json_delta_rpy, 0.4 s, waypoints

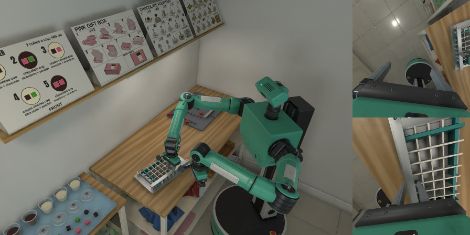R 634 -65 80, 0 0 -100, 48 -88 0, 33. L 588 275 319, 0 0 -100, 0 -100 0, 110. Base. Camera 917 1061 1329, -21 -78 -59, -97 25 2

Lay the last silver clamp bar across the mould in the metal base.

{"right": {"position": {"x": -52.2, "y": -62.6, "z": 24.7}, "rotation": {"roll": -0.2, "pitch": 0.1, "yaw": -15.3}}, "left": {"position": {"x": -0.2, "y": 0.1, "z": 0.1}, "rotation": {"roll": 0.1, "pitch": -0.1, "yaw": 0.0}}, "base": {"forward": 0.2, "left": 0.2, "turn_left": 0.0}}
